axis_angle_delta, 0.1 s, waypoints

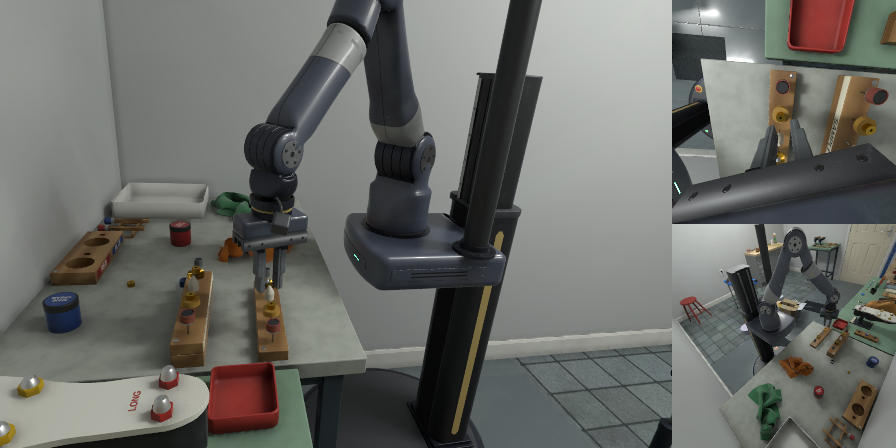R 380 244 903, 1 0 -100, 93 36 1, 21. Base. Camera 430 864 1242, -23 -91 -35, -97 22 8

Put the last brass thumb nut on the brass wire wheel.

position: 0.4 -1.0 1.1; rotation: -0.04 -0.11 0.99 10.8
base: 0.0 0.0 0.0
